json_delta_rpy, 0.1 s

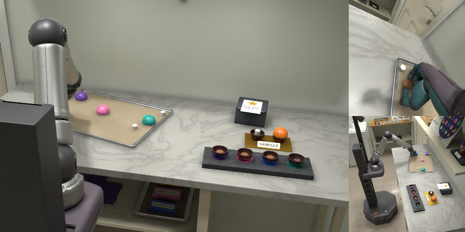R 588 232 5, 0 0 -100, 63 77 0, 14, tips 17 26 106, 17 66 107, 6 43 71, -10 40 63, -21 39 57. Base. Camera -783 -416 763, 89 12 -45, 15 -99 4

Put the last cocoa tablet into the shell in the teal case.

{"arm": {"position": {"x": -2.4, "y": -13.2, "z": 6.7}, "rotation": {"roll": 0.0, "pitch": 0.1, "yaw": -0.5}, "grip": 0.13, "index": {"index_x": 0.1, "index_y": -1.0, "index_z": 0.6}}}
